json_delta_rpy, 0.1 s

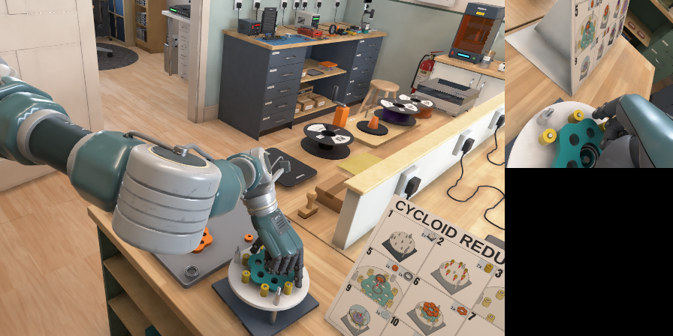R 434 -459 97, 1 9 -100, 9 -99 -9, 71, tips 15 -12 123, 15 105 124, 6 43 74, -10 40 66, -22 39 60. Base. Camera -46 -775 659, 65 56 -51, 70 -70 12

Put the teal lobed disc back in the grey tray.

{"arm": {"position": {"x": -0.6, "y": -0.4, "z": 0.2}, "rotation": {"roll": 1.6, "pitch": -1.3, "yaw": 0.0}, "grip": 0.72, "thumb": {"thumb_x": -0.1, "thumb_y": 4.7, "thumb_z": 1.0}}}
